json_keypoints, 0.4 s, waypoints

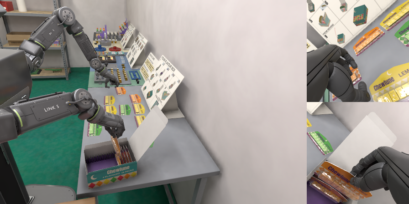R 548 -103 174, 9 4 -100, 92 38 10, 0, tips 13 35 104, 21 43 105, 6 44 105, -8 35 47, -19 35 42. L 406 511 70, 1 -1 -100, -95 -31 0, 19, tips 14 -18 91, 14 -61 92, 5 -36 62, -8 -33 55, -18 -33 50. Base. Camera 672 -673 643, 1 87 -49, 100 2 6
{"right": {"points": [537.0, -107.8, 293.6, 538.6, -106.9, 173.2, 557.0, -99.3, 175.1], "thumb": [12.8, 34.7, 103.9], "index": [20.5, 43.3, 105.3], "middle": [6.0, 44.1, 105.1], "ring": [-8.2, 35.2, 46.7], "little": [-18.6, 35.1, 42.5]}, "left": {"points": [404.7, 512.5, 190.3, 387.2, 504.8, 70.3, 423.8, 516.8, 70.4], "thumb": [14.0, -17.6, 90.7], "index": [14.2, -61.0, 91.6], "middle": [5.3, -36.3, 62.4], "ring": [-8.0, -33.3, 55.3], "little": [-18.0, -32.7, 50.2]}, "base": [0.0, 0.0, 0.000]}

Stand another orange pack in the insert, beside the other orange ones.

{"right": {"points": [538.6, -109.2, 292.9, 539.9, -107.8, 172.5, 558.2, -100.1, 174.4], "thumb": [14.5, 48.4, 98.2], "index": [18.3, 36.1, 102.3], "middle": [4.9, 37.3, 101.8], "ring": [-8.3, 34.4, 47.4], "little": [-18.4, 35.1, 42.4]}, "left": {"points": [421.7, 625.4, 185.3, 404.2, 620.3, 65.0, 442.2, 632.1, 65.6], "thumb": [13.2, -17.7, 90.7], "index": [13.9, -61.9, 91.4], "ring": [-8.1, -33.7, 54.5], "little": [-17.9, -32.7, 50.3]}, "base": [-0.3, -0.1, 0.000]}
